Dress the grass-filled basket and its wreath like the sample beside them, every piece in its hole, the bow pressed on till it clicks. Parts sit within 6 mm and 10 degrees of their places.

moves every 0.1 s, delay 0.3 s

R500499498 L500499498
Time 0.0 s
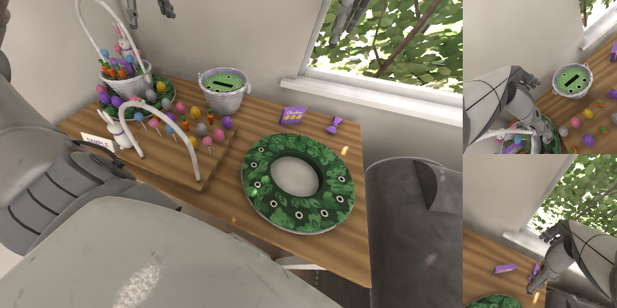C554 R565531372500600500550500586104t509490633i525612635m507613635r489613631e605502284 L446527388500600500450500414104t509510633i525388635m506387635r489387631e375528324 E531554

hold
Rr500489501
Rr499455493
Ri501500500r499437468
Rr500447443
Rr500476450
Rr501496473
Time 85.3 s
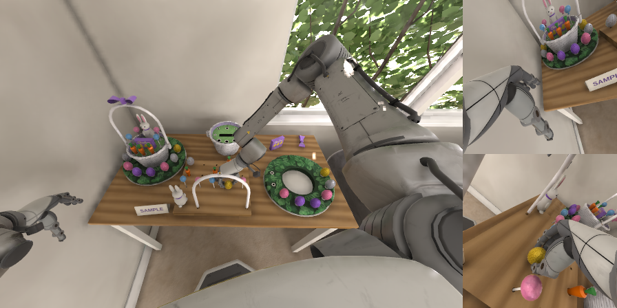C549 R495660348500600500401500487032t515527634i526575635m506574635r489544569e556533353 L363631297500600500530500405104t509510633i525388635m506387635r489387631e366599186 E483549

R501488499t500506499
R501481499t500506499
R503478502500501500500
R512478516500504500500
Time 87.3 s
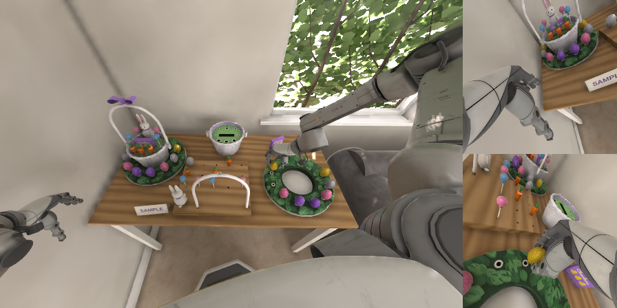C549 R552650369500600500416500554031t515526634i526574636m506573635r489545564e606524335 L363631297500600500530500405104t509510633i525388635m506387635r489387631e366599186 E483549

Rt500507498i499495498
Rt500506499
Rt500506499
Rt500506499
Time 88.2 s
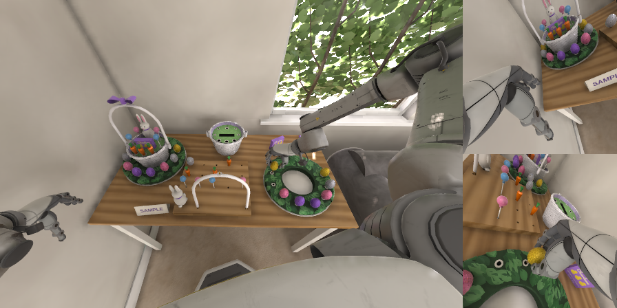C549 R552650368500600500416500554031t515526634i526574635m506573635r489546563e606523335 L363631297500600500530500405104t509510633i525388635m506387635r489387631e366599186 E483549

R501513499501500501500t500507499
R500512499501500501500t500507498
R500511499t499507498
R501507499t499507499
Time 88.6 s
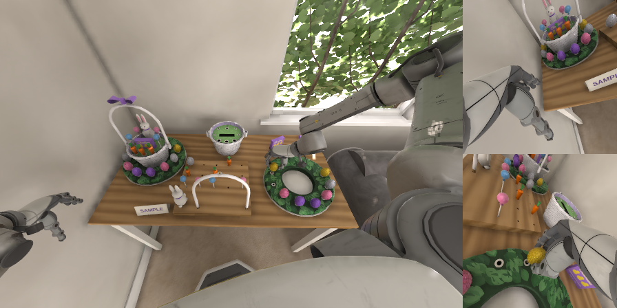C549 R552654369499600500416499554031t515526634i526574635m506573635r489546563e608529335 L363631297500600500530500405104t509510633i525388635m506387635r489387631e366599186 E483549

Rt499507499
R500499499t499507499
Rt499507499i500495500
Rt499507499
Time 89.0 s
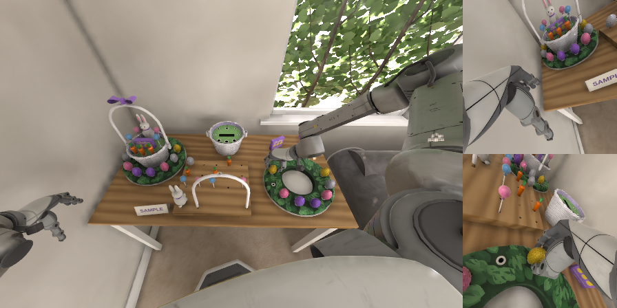C549 R552658369499600501416498554031t515526634i526574635m506573635r489546563e609533334 L363631297500600500530500405104t509510633i525388635m506387635r489387631e366599186 E483549

Rt499507499
Rt499505499i499497499
R500500499t500502500i500499500m500499500
R500501499t500499500i500501500m500501500
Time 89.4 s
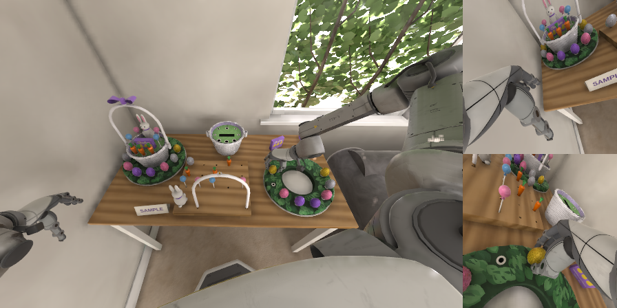C549 R552658369499600501416498554031t515526634i526574636m506573635r489546563e609533334 L363631297500600500530500405104t509510633i525388635m506387635r489387631e366599186 E483549

hold
R501499499t500499500i500501500m500502500
R501493499t500499500i500501500
R500486499t500497500i500503500m500503500
R500479499t499494500i500507500m500507500r500499502
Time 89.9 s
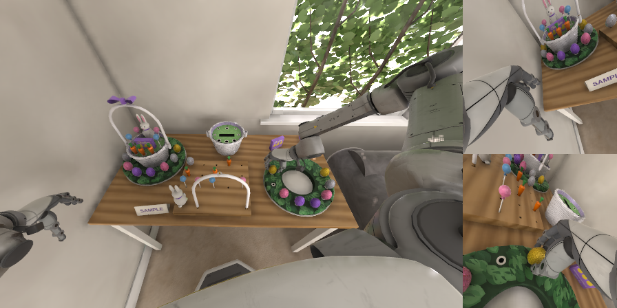C549 R552658369499600501416498554034t514524635i526575636m506574635r489546563e609533334 L363631297500600500530500405104t509510633i525388635m506387635r489387631e366599186 E483549

R498477500t499492500i499509500m500510500r500498505
R482475502500502500500t499491499i499510499m500511500r500499505
R464477504500504500500m500508500r500499505
R447482506500505500500
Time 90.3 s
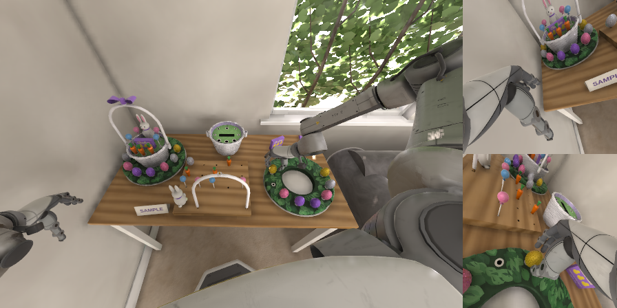C549 R552652368498600501416498554043t514520635i526581636m506579636r489545565e609528334 L363631297500600500530500405104t509510633i525388635m506387635r489387631e366599186 E483549

R438489508500507500500t500499500
R433494509500509500500r500500501
R433496508500510500500
R433498508500511500500
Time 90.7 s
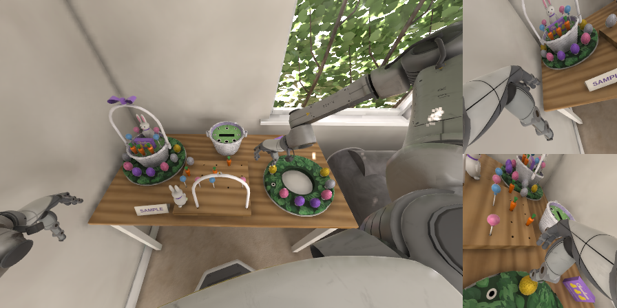C549 R536644371499600501419498559059t512513634i526589635m506589636r489543570e604523336 L363631297500600500530500405104t509510633i525388635m506387635r489387631e366599186 E483549

R433499509500512500500e453522523
R433501509500512500500
R433502509501511500500
R433503509501511501500
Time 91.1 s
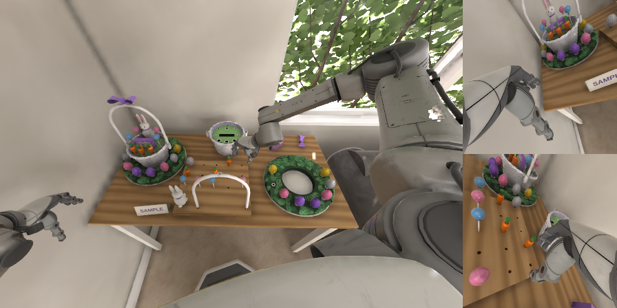C549 R508643374500600500429500570060t512513634i526589635m506589636r489543571e592532345 L363631297500600500530500405104t509510633i525388635m506387635r489387631e366599186 E483549

R434504509501511501500
R434505509501511500500
R434506509501510500500
R439508508501508500500
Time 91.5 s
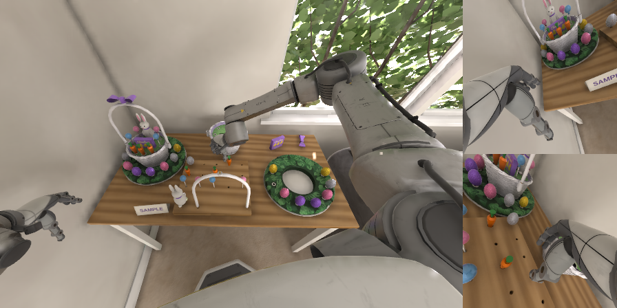C549 R481643378500600500441500580060t512513634i526589635m506589636r489543571e569540352 L363630297500600500530500405104t509510633i525388635m506387635r489387631e366599186 E483549

R446509507501506501500
R459510506501504501500
R471510505
R485506503
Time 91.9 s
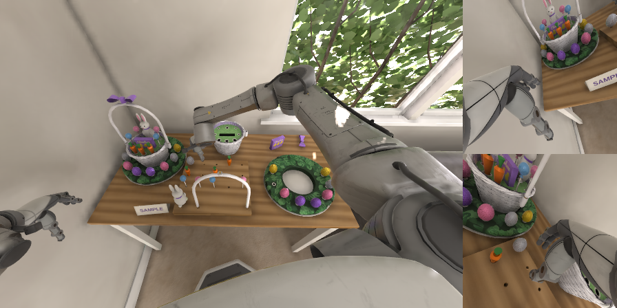C549 R452647382501600499452501588060t512513634i526589635m506589636r489543571e539550352 L364630296500600500530500405104t509510633i525388635m506387635r489387631e367599186 E483549

hold
hold
hold
hold
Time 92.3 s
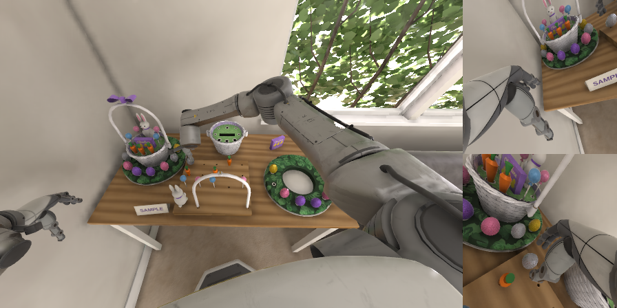C549 R444650383500600500454501589060t512513634i526589635m506589636r489543571e530554351 L364630296500600500530500405104t509510633i525388635m506387635r489387631e367599186 E483549

hold
hold
hold
R502499500
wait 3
R501510499t501504500i500496500m500496500
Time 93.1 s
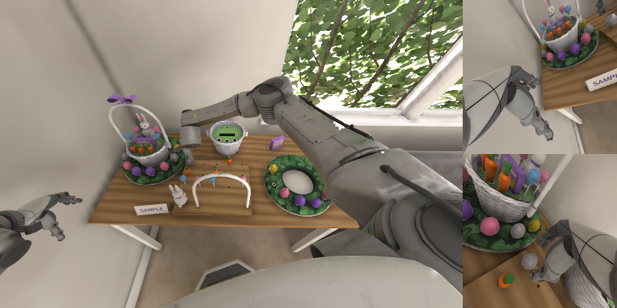C549 R444650383500600500454500589060t512513634i526589635m506589636r489543571e530554351 L364630296500600500530500405104t509510633i525388635m506387635r489387631e366599186 E483549

R501520499t501507500i500493500m500493500
R501524499t502510500i500490500m500490500
R501518500t502511500i500489500m500489500
R501510499t502510500i500490500m500493500
R501502499t501503500i500496500m500495500
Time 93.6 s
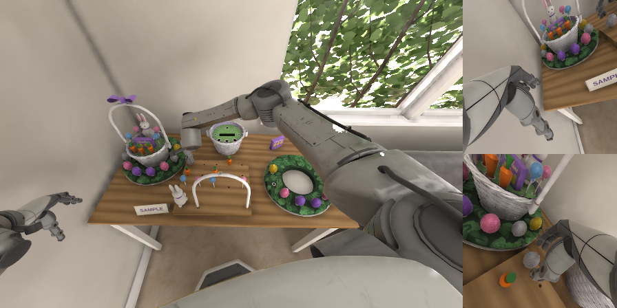C549 R444654383500600500454500589053t513516634i526585635m506585636r489543571e529557350 L364630297500600500530500405104t509510633i525388635m506387635r489387631e366599186 E483549

Rt500498500i500501500m500499500
Rt500503499i500498499m500498499r500500499
Rt500504499r500500497
Rt500505499i500496499m500497499
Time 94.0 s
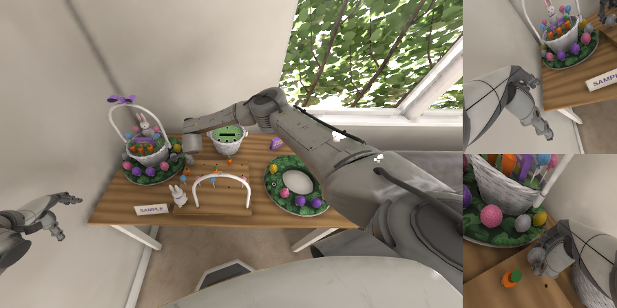C549 R444659383500600500454500589033t514526634i526575636m506575636r489543571e528561349 L364630296500600500530500405104t509510633i525388635m506387635r489387631e367599186 E483549

R501499499t500504500i499497500r500500497
Rr500500497
Rr500500497
Rt500503499m500499500r500501498
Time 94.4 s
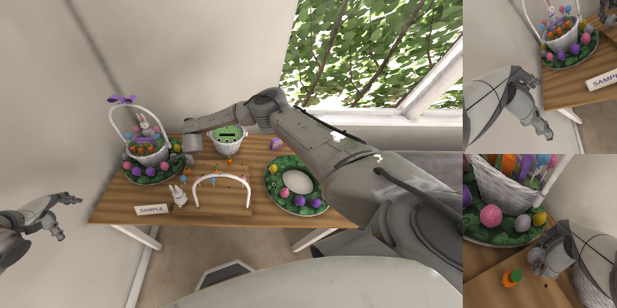C549 R444659383500600500454500589032t515526634i526575635m506573635r489543569e528561349 L364630296500600500530500405104t509510633i525388635m506387635r489387631e367599186 E483549

R501496500t500503499
R501491500t500503499
R501484499
R502479499
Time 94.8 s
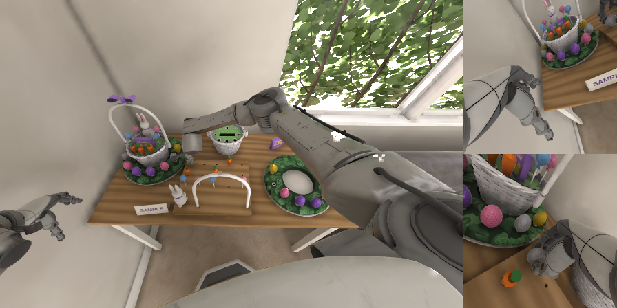C549 R444659383500600500454500589032t514526634i525574635m506573635r489544565e528561349 L364630297500600500530500405104t509510633i525388635m506387635r489387631e367599186 E483549

R510476496
R524475492500498500500
R540478487500496500500
R554484484499494500500t500505500
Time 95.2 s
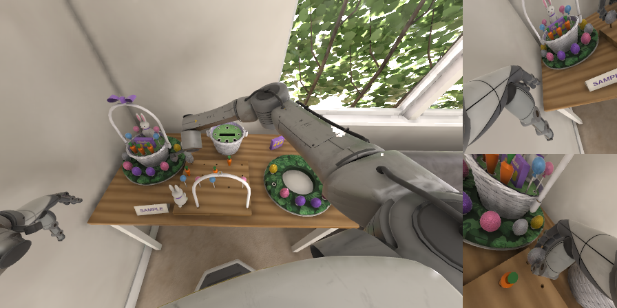C549 R444654384500600500454500589032t514525634i525574635m506573635r489544565e529557350 L364630296500600500530500405104t509510633i525388635m506387635r489387631e367599186 E483549

R561489481499493500500t500505499
R563493480499492499500t500506499i500497499m500498499r500501499
R563496480499491499500t500506499i500496499m500497499
R562498480499490499500t500505499e555484493
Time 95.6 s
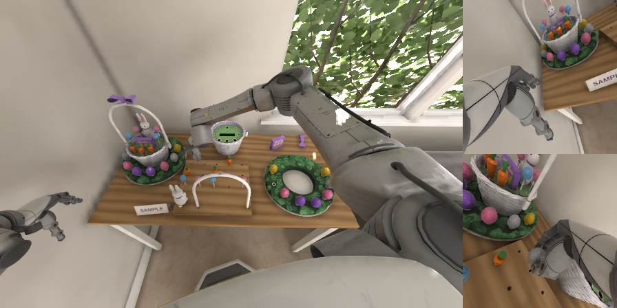C549 R458645379499600501449499586032t514525634i525574635m506573635r489544565e545547353 L364630296500600500530500405104t509510633i525388635m506387635r489387631e367599186 E483549

R562499480499490500500e553485490
R563499480499489500500t500506499
R564500480499489499500
R563502480499489499500
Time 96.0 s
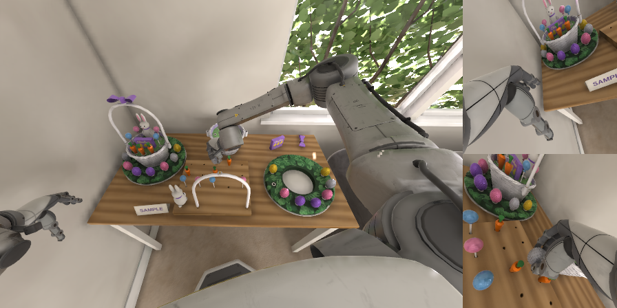C549 R482643372500600501439499579031t515526634i526574635m506572635r489545564e569541352 L363630297500600500530500405104t509510633i525388635m506387635r489387631e366599186 E483549

R562502480499490500500t500506499m500498500
R563503480499490500500
R562504480499491500500t500506499
R561505480500492499500t500506499e540488470
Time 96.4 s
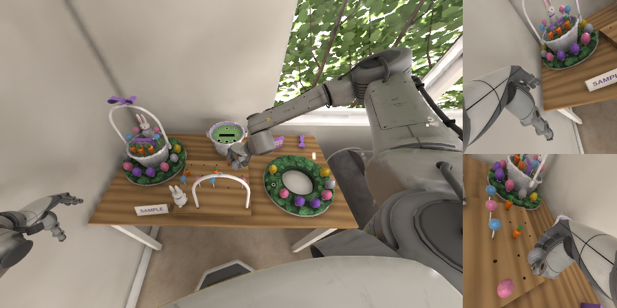C549 R507644364500600501428499569031t515526634i526574635m506572635r489545564e591536345 L363631297500600500530500405104t509510633i525388635m506387635r489387631e366599186 E483549

R556506481500493499500t500506499e536493470
R549507484499494500500t500506499e526493476
R539508488499496500500t500506499
R528509491t500506499
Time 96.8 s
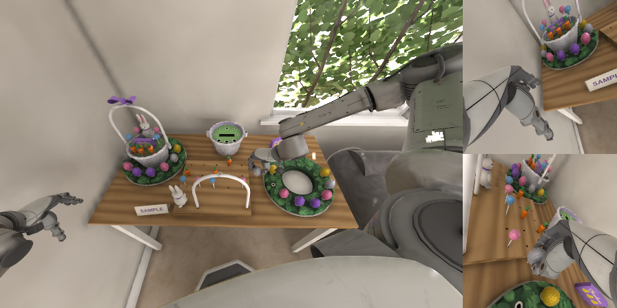C549 R532645357500600501419499559031t515526634i526574635m506572635r489545564e610531333 L363631297500600500530500405104t509510633i525388635m506387635r489387631e366599186 E483549

R517508494t500504500i500497500
R508503497t500504500
R502500498t500504499m500499499r500499501
Rt500505499
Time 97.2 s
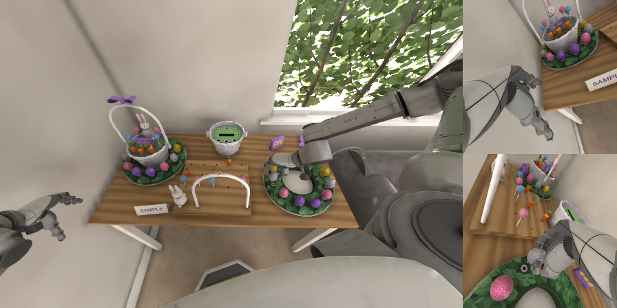C549 R550649351500600500416500554031t515526634i526574635m506572635r489545564e620529324 L363630297500600500530500405104t509510633i525388635m506387635r489387631e366599186 E483549

hold
hold
hold
hold
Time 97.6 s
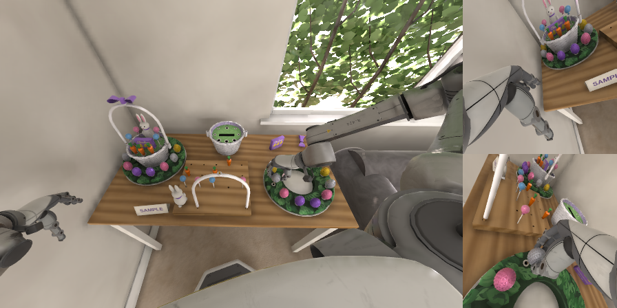C549 R551649351500600500416500554032t514526634i526574636m506572635r489545565e621529324 L363630297500600500530500405104t509510633i525388635m506387635r489387631e366599186 E483549

hold
hold
R499499499
hold
R499500499
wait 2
R502504500499500501500
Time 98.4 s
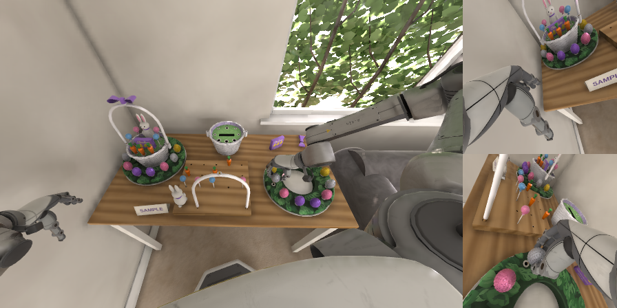C549 R550649351500600500416500554031t514526634i526574636m506572635r489544565e620529324 L363630297500600500530500405104t509510633i525388635m506387635r489387631e366599186 E483549

R502509501498500502500
R502512501498500503500
R501512500498500503500
R501512499
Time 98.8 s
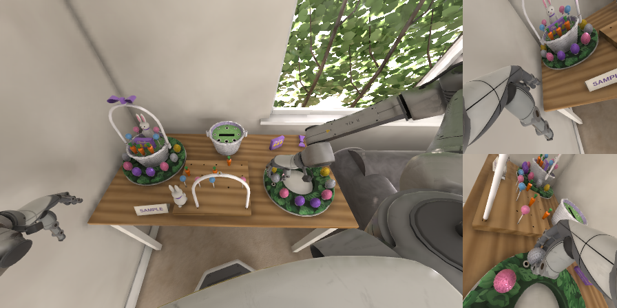C549 R550650351500600500416500554031t514526634i526574636m506572635r489544565e620530324 L363630297500600500530500405104t509510633i525388635m506387635r489387631e366599186 E483549

R501511499499500501500
R500507499
hold
hold
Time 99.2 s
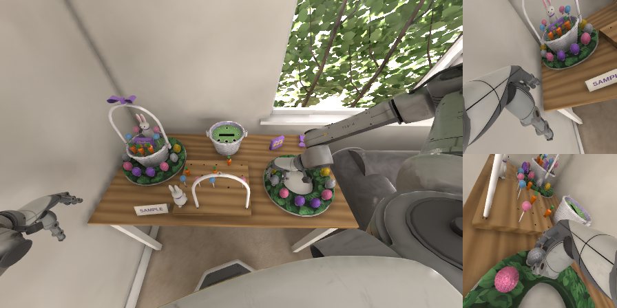C549 R551655351496600496416499554031t514526634i526574636m506572635r489544565e619534326 L363630297500600500530500405104t509510633i525388635m506387635r489387631e366599186 E483549

hold
R500500499t500502499i500499499
Rt500499500i500499500m500499500
Ri500501500m500501500
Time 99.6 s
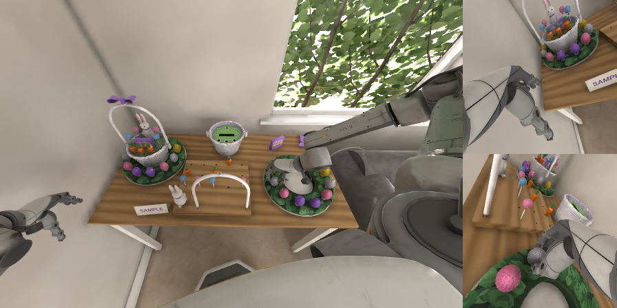C549 R551657351496600496416499554031t514526634i526574636m506572635r489544565e619535326 L363630297500600500530500405104t509510633i525388635m506387635r489387631e366599186 E483549

hold
R501493499t500499500i500502500m500502500
R501486499i500502500m500502500
R500480499t500498500i500502500m500503500
R499477501500502500500t500499500i500502500m500503500r500499503
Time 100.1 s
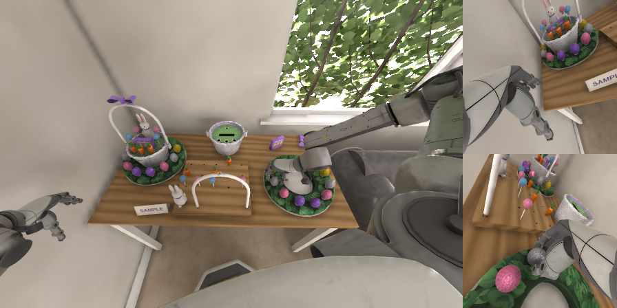C549 R551657351496600496416499554034t514524634i526575636m506573635r489544565e619535326 L363630297500600500530500405104t509510633i525388635m506387635r489387631e366599186 E483549

R492477511499511499500t500501500r500499505
R485479521498522497500t500501500i499501500
R483484524497529496500i499500500r500500503
R484488524496532496500r500500502
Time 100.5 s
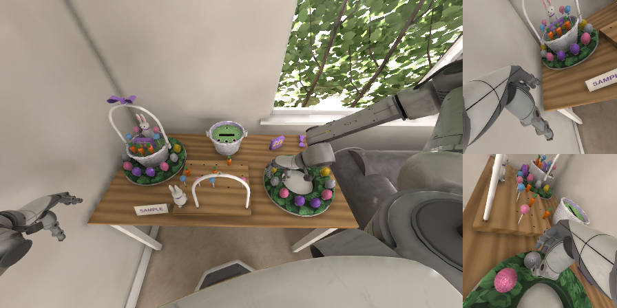C549 R551650351495600496417498555038t514523634i526577636m506576635r489544566e619529325 L363630297500600500530500405104t509510633i525388635m506387635r489387631e366599186 E483549

R485491522496533496500
R486492521496533497500
R487493520496533497500e479508520
R488493519495533498500e474506522
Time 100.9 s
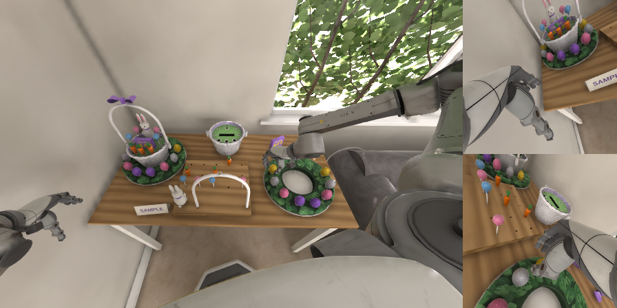C549 R545644361498600493442505581038t514524634i525578636m506577635r489543571e619531326 L363630297500600500530500405104t509510633i525388635m506387635r489387631e366599186 E483549

R488494518495532498500
R489495518495533499500
R489495518495533500500
R490495517495533500500
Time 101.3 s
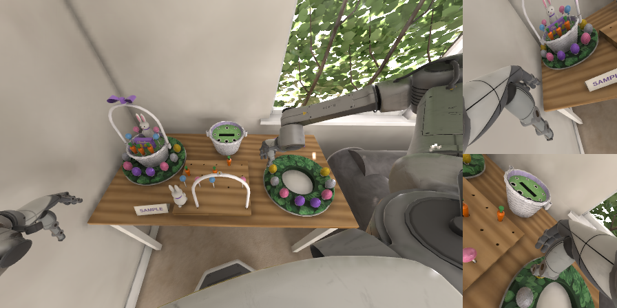C549 R539641369497599486486513598038t514524634i525578636m506577635r489543571e612534333 L363630297500600500530500405104t509510633i525388635m506387635r489387631e366599186 E483549

R490495516495532501500
R490495516495532502500
R491496516495532503500
R491496516495532503500
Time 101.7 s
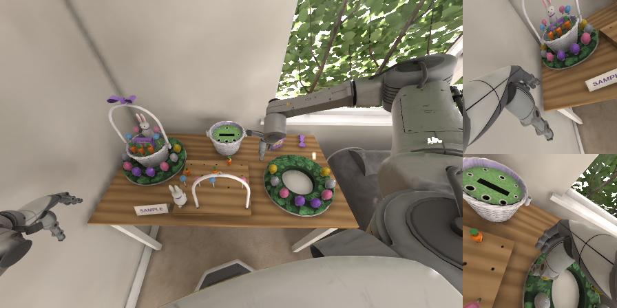C549 R534639377489597481537522590038t514524634i525578636m506577635r489543571e600538341 L363630297500600500530500405104t509510633i525388635m506387635r489387631e366599186 E483549

R491496515496533503500e479506510
R490496515497533504500
R490496515497532505500
R490497516498532505500
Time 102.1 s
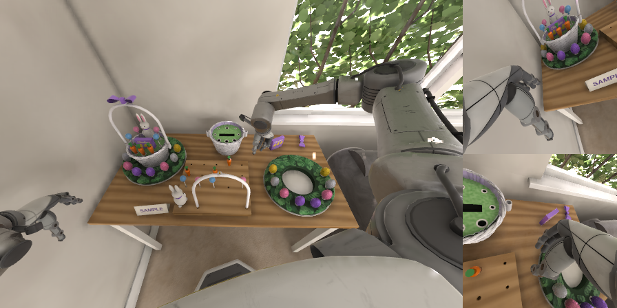C549 R530637383477596481568530567038t514524634i525578636m506577635r489543571e594541344 L363630297500600500530500405104t509510633i525388635m506387635r489387631e366599186 E483549

R490497516498532505500
R489497517499533505500
R488497518500533506500
R487497518501532506500
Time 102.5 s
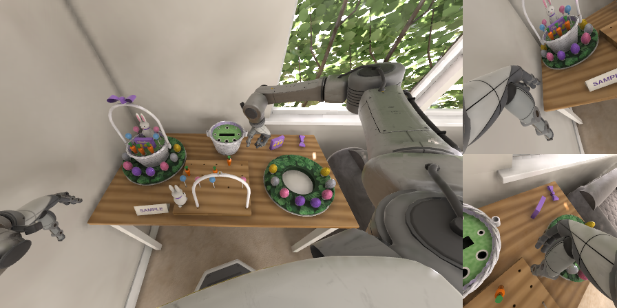C549 R525635390464593491589537527038t514524634i525578636m506577635r489543571e588544347 L363630297500600500530500405104t509510633i525388635m506387635r489387631e366599186 E483549

R485498520501532506500
R484498522501531506500
R484502523502525504500
R486504520502517503500
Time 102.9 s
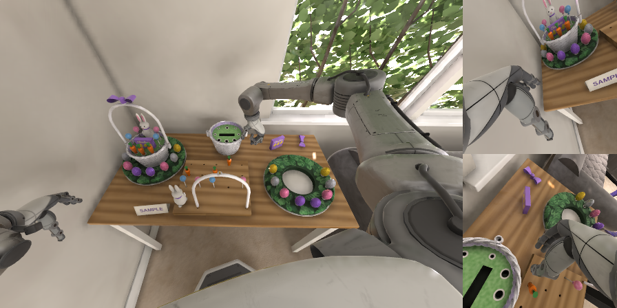C549 R519634398457590509588544484038t514524634i525578636m506577635r489543571e581548349 L363630296500600500530500405104t509510633i525388635m506387635r489387631e366599185 E483549

R491504512501508502500
R498501504501503501500
R501499499
hold
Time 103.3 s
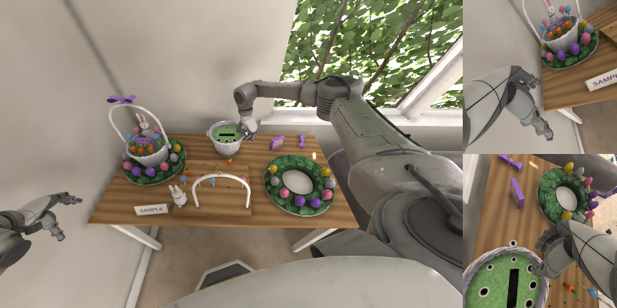C549 R512635408458587525574549455038t514524634i525578636m506577635r489543571e572553351 L363630296500600500530500405104t509510633i525388635m506387635r489387631e366599185 E483549

hold
hold
R501511499
R501522498500499500500
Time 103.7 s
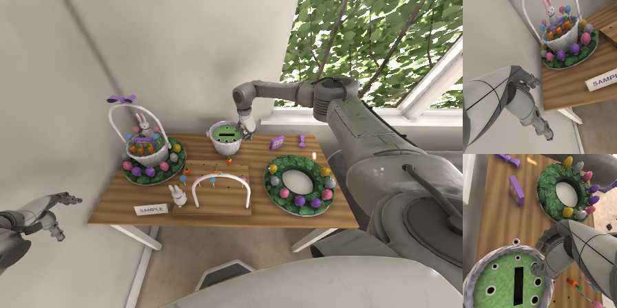C549 R511635409458586527573550453038t514524634i525578636m506577635r489543571e571553351 L363630296500600500530500405104t509510633i525388635m506387635r489387631e366599185 E483549

R502525498
R502519499
R502511499
R501504498
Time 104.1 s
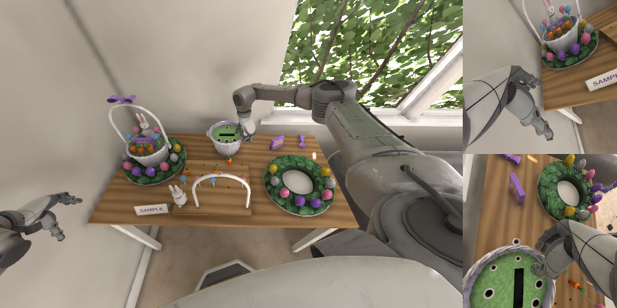C549 R511640409458587527573550453038t514524634i525578636m506577635r489543571e570556351 L363630296500600500530500405104t509510633i525388635m506387635r489387631e366599186 E483549

hold
hold
hold
hold
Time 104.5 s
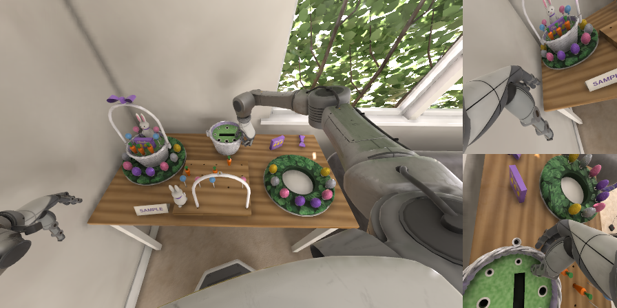C549 R512646409458587527573550454038t514524634i525578636m506577635r489543571e569559351 L363630296500600500530500405104t509510633i525388635m506387635r489387631e366599185 E483549

hold
R502499500
hold
R501499499
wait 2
Rt501503500i500496500m500498501
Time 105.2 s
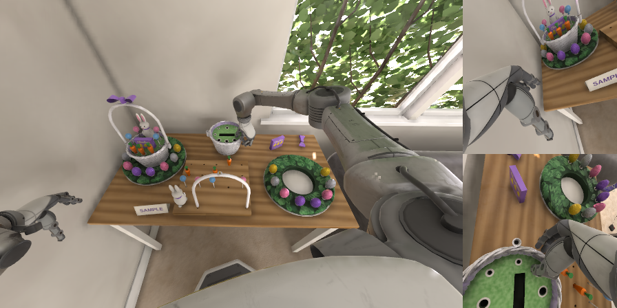C549 R512646409458587527573550454038t514524634i525578636m506577635r489543571e569559351 L363630296500600500530500405104t509510633i525388635m506387635r489387631e366599185 E483549

Rt501505500i500494500m500496501
Ri500494500m500496500
Rt501504500i500494500m500494500
Rt501504500i500494500m500494500
Ri500494500
Rt501504500i500494499m500494499
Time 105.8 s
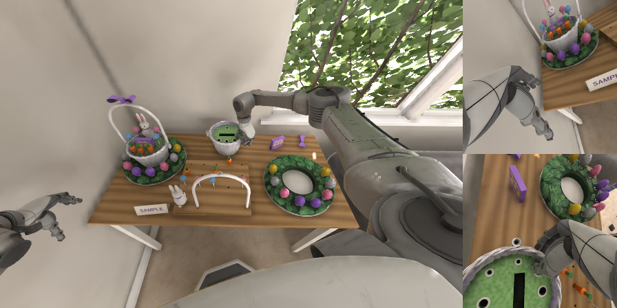C549 R512645409458587527573550454029t515528634i525572636m506574636r489543571e569559351 L363630296500600500530500405104t509510633i525388635m506387635r489387631e366599185 E483549

Rt501504500i500494499m500494499
Ri500495500m500495500
Rt501504500i500496500m500496500
Rt501504500i500501500m500496500
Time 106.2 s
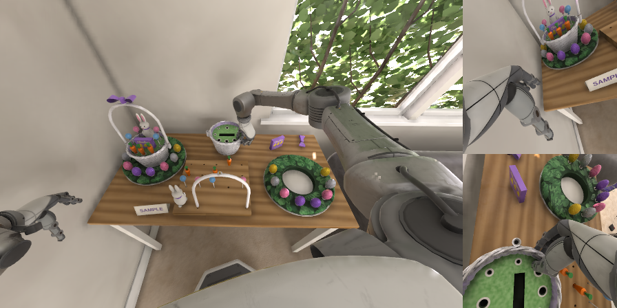C549 R512645409458587527573550454018t515532634i525565636m506567635r489543571e569559351 L363630296500600500530500405104t509510633i525388635m506387635r489387631e366599185 E483549

Rt501504500m500495500
Rt501504500m500495500
Rt500505498i500496499m500498498
Rt501515495i499491498m500495496r500500497
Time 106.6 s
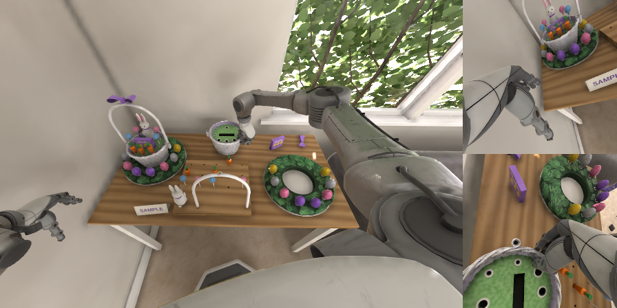C549 R512645409458587527573550454009t516536634i526561635m506561635r489543571e569559351 L363630296500600500530500405104t509510633i525388635m506387635r489387631e366599185 E483549

Rt503524490i498488496m499491494
Rt502524491i497489496m499489495r500500497
Rt502524491m499489495r500500497
Rt502524491r500500497
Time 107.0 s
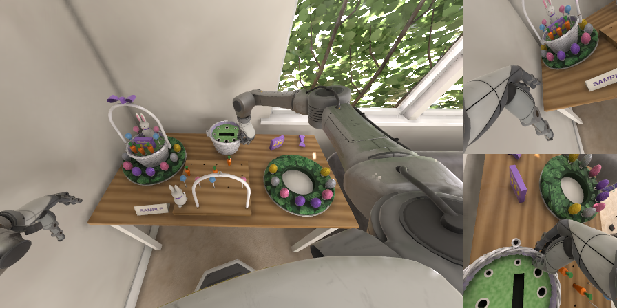C549 R512646409458587527573550454005t517538634i526560635m507559634r489543570e569559351 L363630296500600500530500405104t509510633i525388635m506387635r489387631e366599185 E483549

Rt502524491r500500497
Rt502523491r500501497
R503494498t502523490r500501497
R505485497t502523490r500501497
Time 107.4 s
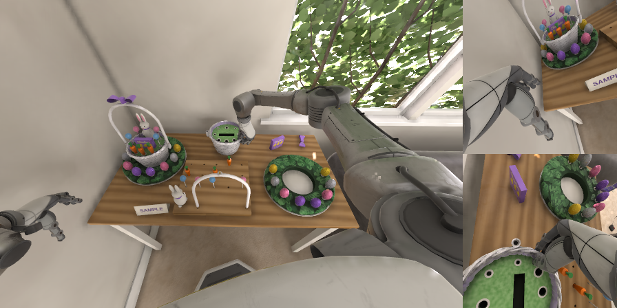C549 R512646409458587527573550454004t517539634i524559635m506559635r489543566e569559351 L363630296500600500530500405104t509510633i525388635m506387635r489387631e366599185 E483549

R512477492t502523490
R522474484t502524490r500501498
R530474478t501524491
R533475475500501501500t501524491r500502499
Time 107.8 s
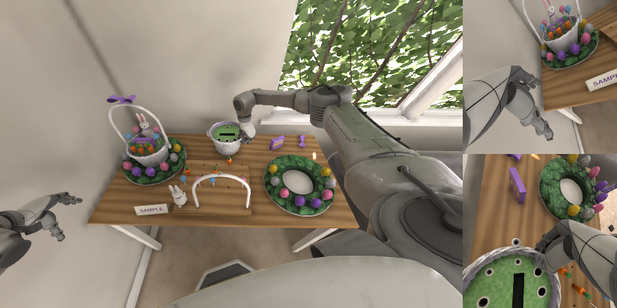C549 R512643409458587527573550454004t517539634i524559635m506559635r489544562e571558351 L363630296500600500530500405104t509510633i525388635m506387635r489387631e366599185 E483549

R534477475t501524491
R534479475t501524490
R535480474t501524490
R535481474t501524490e535482481
